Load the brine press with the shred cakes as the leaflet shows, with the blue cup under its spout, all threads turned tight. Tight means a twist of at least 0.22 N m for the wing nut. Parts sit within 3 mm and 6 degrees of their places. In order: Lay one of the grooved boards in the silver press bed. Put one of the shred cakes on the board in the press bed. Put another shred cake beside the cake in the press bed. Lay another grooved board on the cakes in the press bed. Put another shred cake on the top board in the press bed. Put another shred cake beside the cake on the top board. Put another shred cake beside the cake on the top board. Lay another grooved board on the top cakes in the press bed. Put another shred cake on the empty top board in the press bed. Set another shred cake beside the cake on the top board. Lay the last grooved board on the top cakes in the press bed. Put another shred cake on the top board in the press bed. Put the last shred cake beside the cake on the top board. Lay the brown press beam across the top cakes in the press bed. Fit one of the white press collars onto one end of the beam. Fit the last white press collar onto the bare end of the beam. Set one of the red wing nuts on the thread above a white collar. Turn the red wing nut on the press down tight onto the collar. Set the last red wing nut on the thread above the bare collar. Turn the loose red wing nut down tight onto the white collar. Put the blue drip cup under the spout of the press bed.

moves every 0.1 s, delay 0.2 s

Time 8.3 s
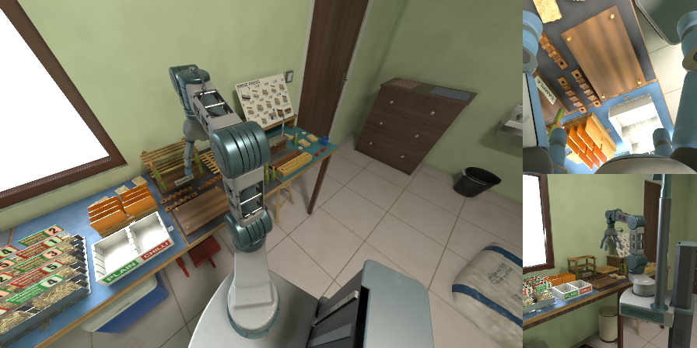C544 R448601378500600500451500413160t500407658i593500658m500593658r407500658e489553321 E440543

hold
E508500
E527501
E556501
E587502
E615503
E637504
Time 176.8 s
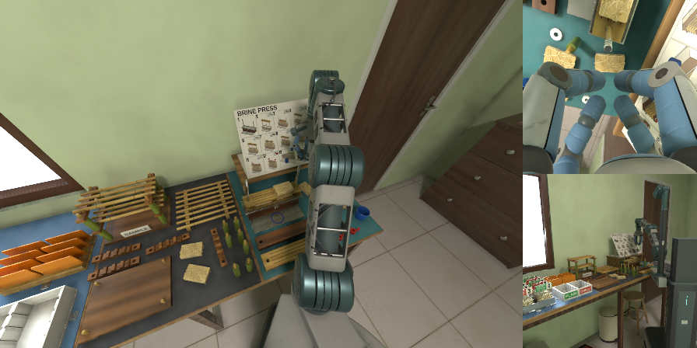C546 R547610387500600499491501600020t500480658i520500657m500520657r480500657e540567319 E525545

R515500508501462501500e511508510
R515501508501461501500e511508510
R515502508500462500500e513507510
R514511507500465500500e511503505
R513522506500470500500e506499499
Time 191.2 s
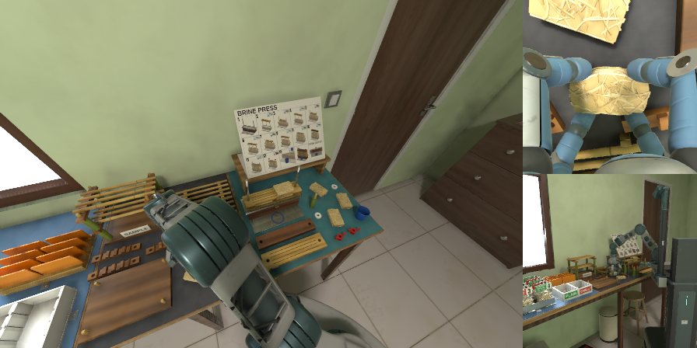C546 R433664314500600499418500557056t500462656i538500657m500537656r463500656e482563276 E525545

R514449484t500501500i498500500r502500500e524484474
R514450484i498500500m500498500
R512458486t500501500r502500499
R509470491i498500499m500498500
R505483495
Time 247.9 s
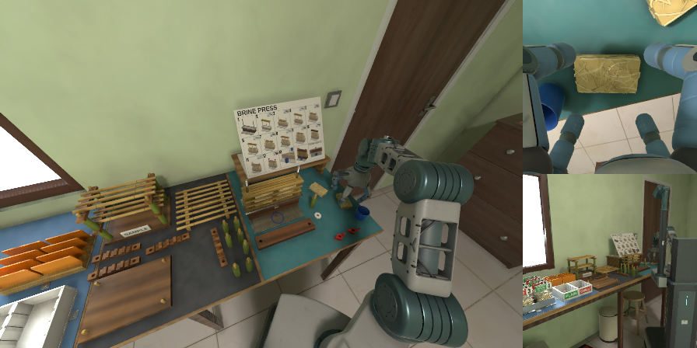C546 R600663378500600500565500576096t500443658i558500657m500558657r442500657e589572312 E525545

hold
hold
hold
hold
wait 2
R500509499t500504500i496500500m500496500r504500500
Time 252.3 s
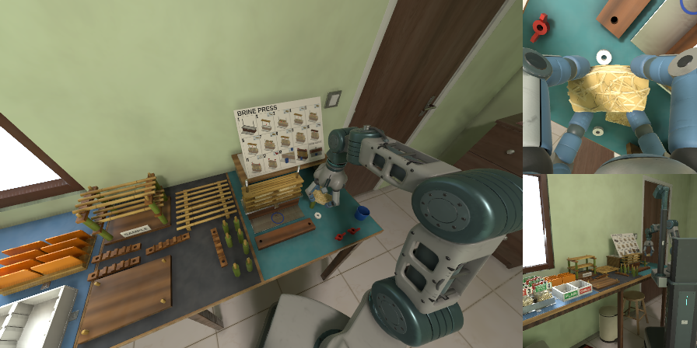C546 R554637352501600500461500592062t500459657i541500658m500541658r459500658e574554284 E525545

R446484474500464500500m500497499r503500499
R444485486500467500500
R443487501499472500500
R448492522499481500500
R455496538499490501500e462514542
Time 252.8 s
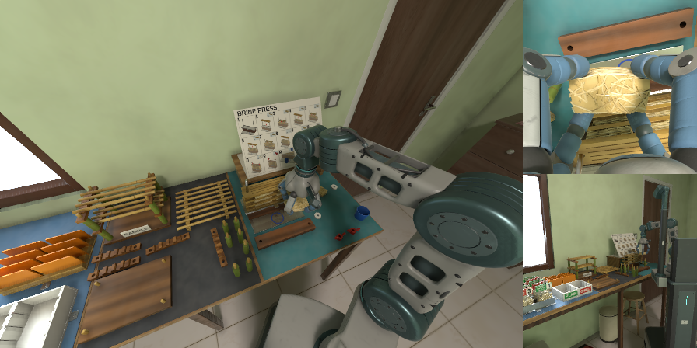C546 R522627341501600500411500545063t500459658i542500658m500541658r458500658e565554284 E525545

R462499547e462518545
R468500548e463519543
R475500538e472517532
R484500525
R494500512
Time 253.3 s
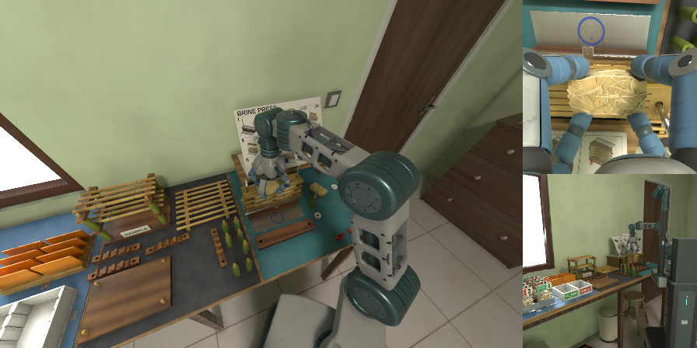C546 R502626362500600499407501537063t500459658i542500658m500541658r458500658e546562305 E525545

R498500504
R500500501501500500500
hold
hold
hold
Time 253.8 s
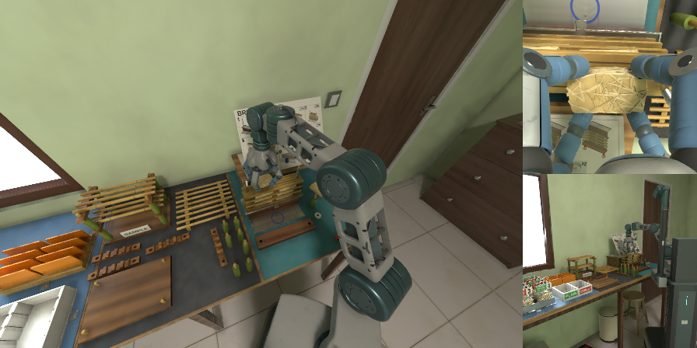C546 R500626365500600500407500537063t500459658i542500658m500541658r458500658e543564308 E525545

hold
hold
R500499500
hold
hold
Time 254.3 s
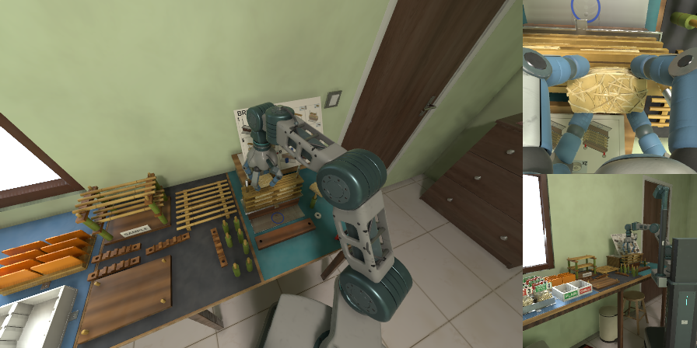C546 R500626365500600500407500537063t500459658i542500658m500541658r458500658e543564308 E525545

hold
hold
hold
hold
hold
hold
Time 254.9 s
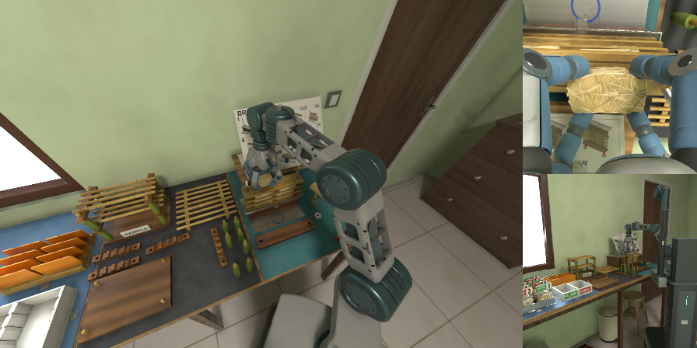C546 R500626366500600500407500537063t500459658i542500658m500541658r458500658e543564308 E525545

hold
hold
hold
hold
hold
hold
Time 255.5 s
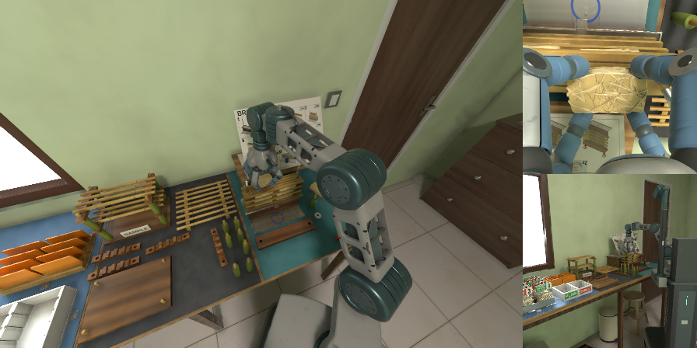C546 R500626366500600500407500537063t500459658i542500658m500541658r458500658e543564308 E525545

hold
hold
hold
hold
R499506499
R498512499
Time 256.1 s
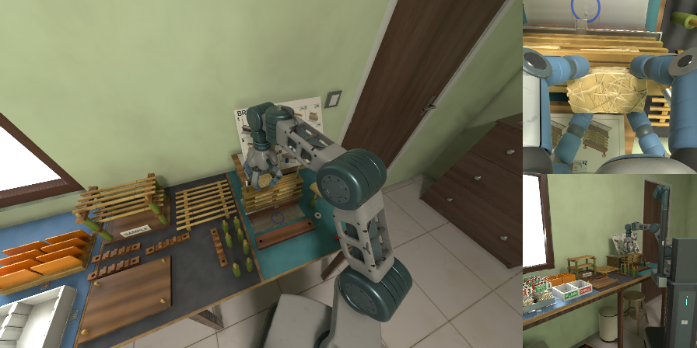C546 R500626366500600500407500537063t500459658i541500658m500541658r458500658e543564308 E525545

R499514499
R500511500
R500506500
hold
hold
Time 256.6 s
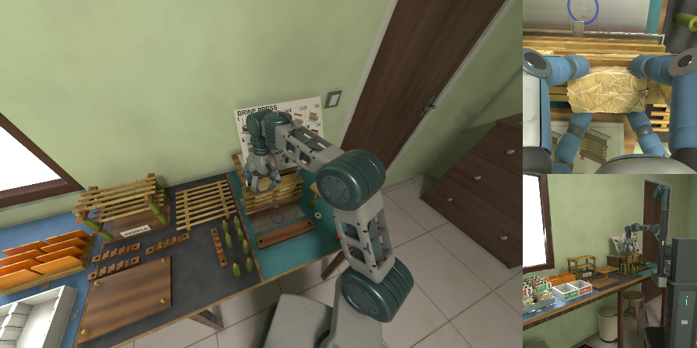C546 R499632365500600500407500537063t500459658i541500658m500541658r458500658e543565308 E525545

hold
hold
Rt500501500i498500500m500498500r503500500
Rt500496500i503500500m500503500r497500500
Rt500491500i509500500m500509500r492500500
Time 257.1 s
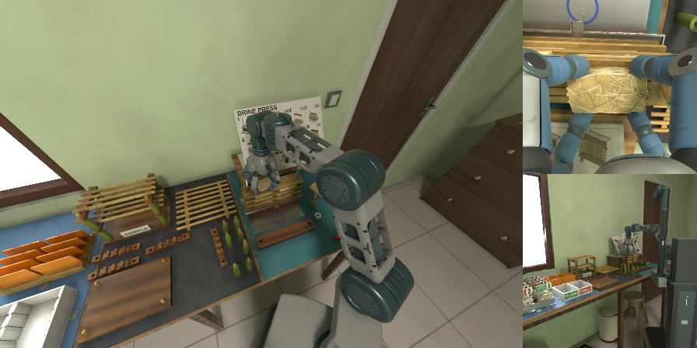C546 R499632365500600500407500537064t500458658i542500658m500542658r458500658e543565308 E525545

Rt500490499i509500499m500510499r490500499
Rt500492499i508500499m500508499r492500499
Rt500496499
Rt500499500i502500500m500501500r498500500
hold
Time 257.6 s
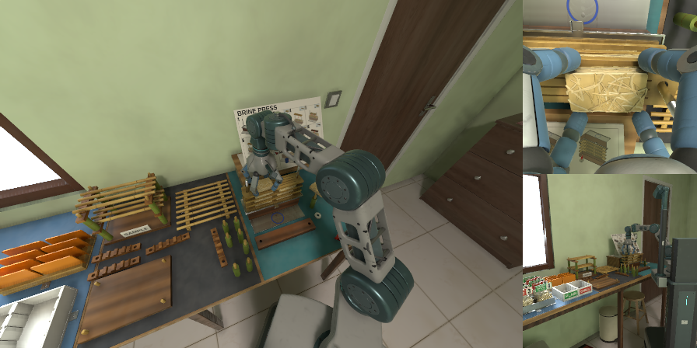C546 R499632365500600500407500537086t500447657i553500657m500553657r447500657e543565308 E525545

Rr501500500
Rr501500500
Ri499500500
hold
hold
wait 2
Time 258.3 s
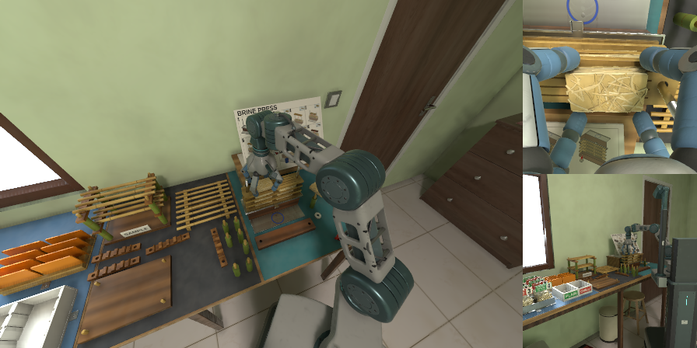C546 R499632365500600500407500537086t500447657i552500657m500552657r448500657e543565308 E525545

R500489500i501500500m500501500r499500500
R502475500500501500500
R508461502500504500500
R517454505500508500500
R532461509500515500500
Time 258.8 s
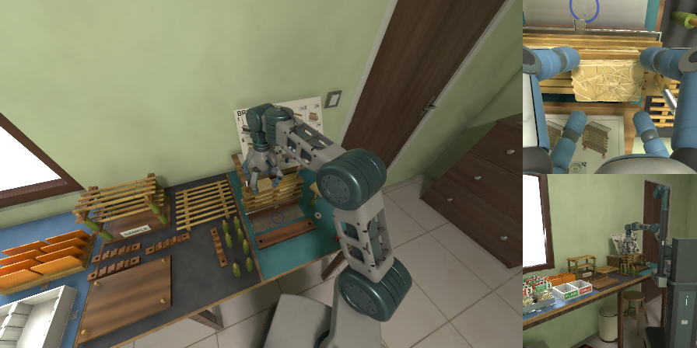C546 R502620366500600500409500541086t500447657i553500657m500553657r447500657e543563308 E525545

R546474513500522500500
R556487516500526500500
R559496517500527500500
R559499518500528500500
R560500518500529500500
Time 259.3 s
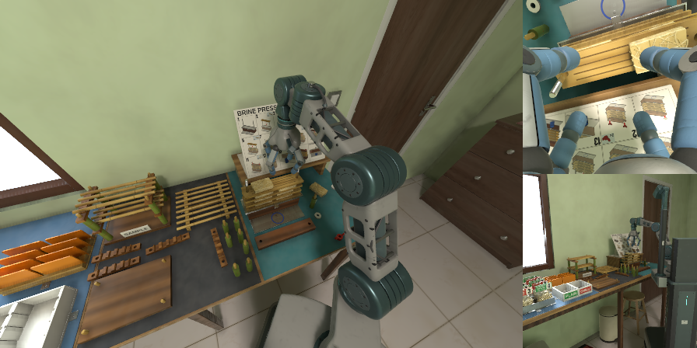C546 R528610374500600500434499575086t500447657i553500657m500553657r447500657e552561308 E525545

R560500518500528499500
R560500517500528499500e524507513
R559502517500528500500e524510514
R558506517500527500500
R551518515500524500500
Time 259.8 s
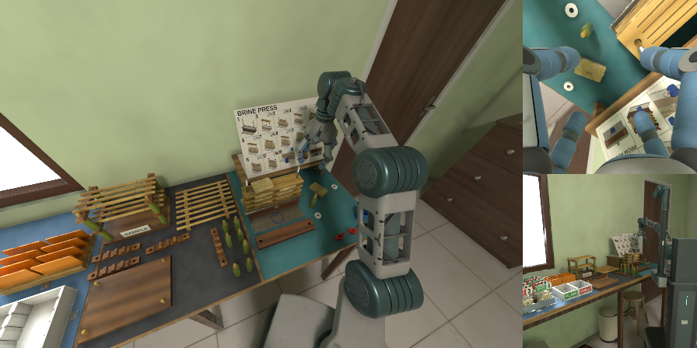C546 R557610383500600500477500597086t500447657i553500657m500553657r447500657e565564313 E525545

R541532512500520499500
R527546508500513499500
R513556504501506500500
R503561501
R500561500
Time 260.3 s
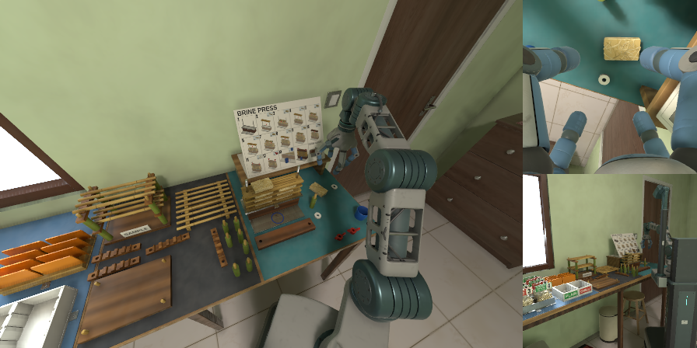C546 R575630388500600499508501600086t500447657i553500657m500553657r447500657e574568317 E525545

R499560500
R499556500
R499543499
R500529499
R500514500500500500500
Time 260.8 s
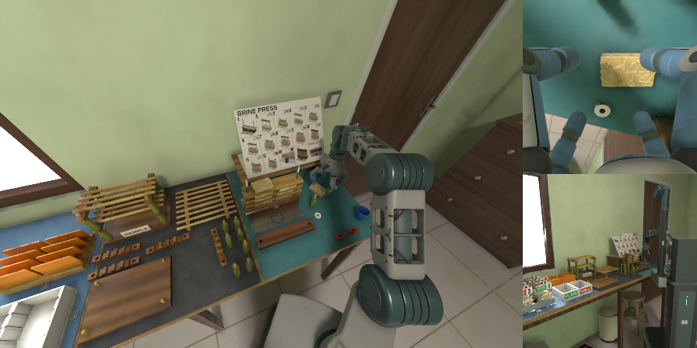C546 R576661388500600500508500600086t500447657i553500657m500553657r447500657e575573319 E525545

R500504500
hold
hold
hold
hold
R496503510
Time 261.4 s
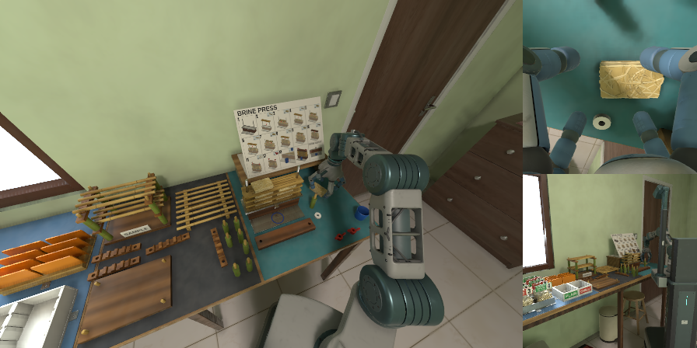C546 R576663388500600500508500600086t500447657i553500657m500553657r447500657e575574320 E525545

R492507518
R492515517
R496521510
R500522504
R500519502
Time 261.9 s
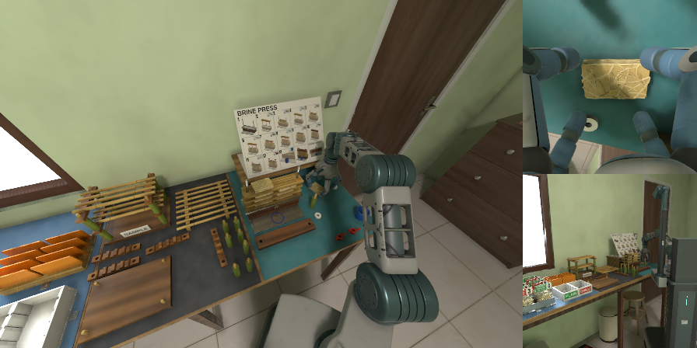C546 R573668394500600499508501600086t500447657i553500657m500553657r447500657e573580327 E525545

R499511500
hold
hold
R500500500
Rt500506500i494500500m500494500r506500500
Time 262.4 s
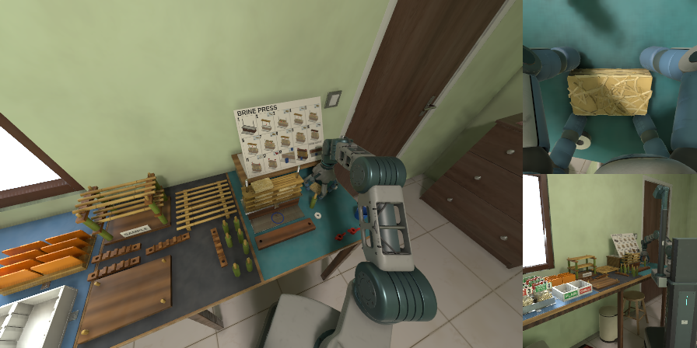C546 R573674395500600500508500600086t500447657i553500657m500553657r447500657e573582328 E525545

Rt500502500i498500500m500497500r503500500
Rt500505499i492500499m500492499r508500499
Rt500505500i495500500m500495500r505500500
Rm500495500r505500500
Rt500504500i496500500m500496500r504500500
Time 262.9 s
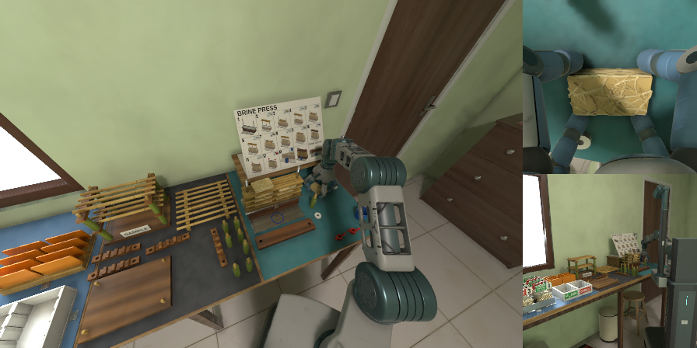C546 R573674395500600500508500600075t500453657i547500657m500547657r453500657e573582328 E525545

Rt500501500i497500500
Rt500506499i491500498m500491498r509500498
Rt500510497i485500496m500485496r515500496
Rt500511497i484500496m500483496r517500496
R500499500t500510497i485500496m500485496r515500496
